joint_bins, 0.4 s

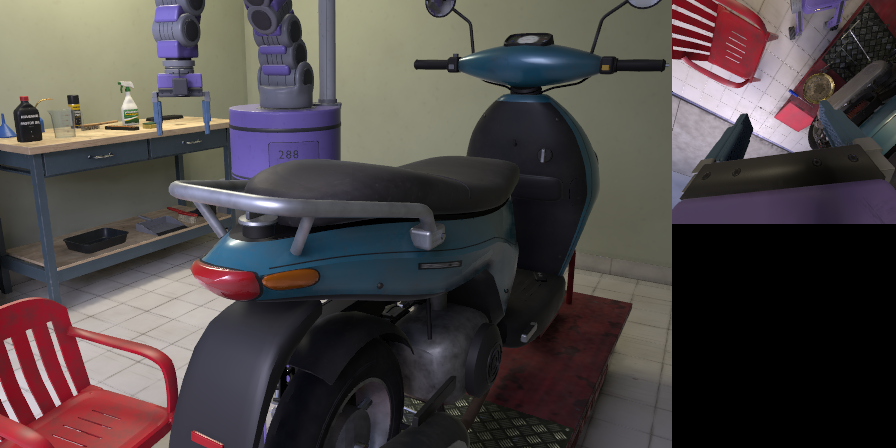R joints 39 11 -2 25 6 16 -40, 422 -298 1151, 0 0 -100, 0 100 0, 94. Torso joints 260. Base. Camera 1822 -269 1306, -94 22 -27, 23 97 0

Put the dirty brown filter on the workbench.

128 128 128 128 128 128 128 255 123 128 128 128
